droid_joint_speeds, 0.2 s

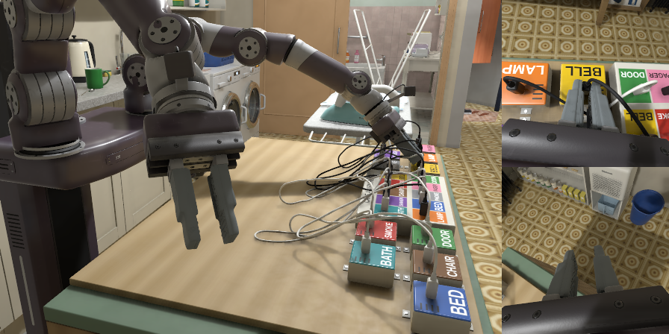R joints 27 18 31 74 -53 22 -111, 546 -513 196, 43 -56 -70, -79 -62 1, 26. L joints 7 54 32 31 31 22 140, 760 225 72, 71 -11 -70, -16 -99 0, 12. Torso joints 684. Base. Camera 701 -860 390, -30 90 -32, 95 32 0

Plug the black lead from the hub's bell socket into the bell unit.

[0.01, -0.03, 0.02, 0.02, -0.01, -0.02, 0.01, 0.73, 0.01, -0.17, 0.10, 0.07, 0.07, -0.02, -0.07, 1.00, 0.001, 0.000, 0.000, 0.00]
